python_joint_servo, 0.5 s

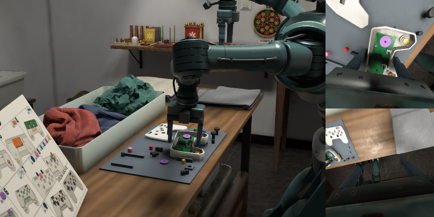R joints 122 60 -96 113 -67 103 -125, 378 -261 1131, 0 0 -100, 0 -100 0, 110. L joints 96 42 -116 117 80 -64 -3, 402 147 873, 8 -7 -99, -98 -19 -7, 80. Torso joints 397. Base. Camera -34 1413 1381, 36 -89 -29, -93 -37 -1
right.servo_j([2.133, 1.049, -1.683, 1.976, -1.161, 1.803, -2.182])
right.gripper.move(0.110)
left.servo_j([1.678, 0.740, -2.016, 2.038, 1.404, -1.116, -0.054])
left.gripper.move(0.080)
torso.move(0.397)
base.move(0.000, 0.000, 0.000)

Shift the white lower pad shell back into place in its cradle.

left.servo_j([1.677, 0.740, -2.017, 2.037, 1.403, -1.116, -0.056])
left.gripper.move(0.062)
